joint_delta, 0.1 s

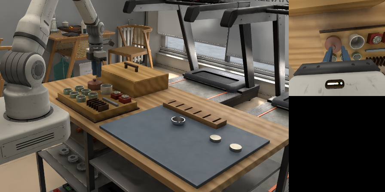R joints -28 31 108 0 40 29, 510 237 117, 0 0 -100, -3 -100 0, 29. Torso joints 504. Base. Camera -321 -987 554, 64 68 -35, 73 -68 2

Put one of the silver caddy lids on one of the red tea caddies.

R549481533500487452528
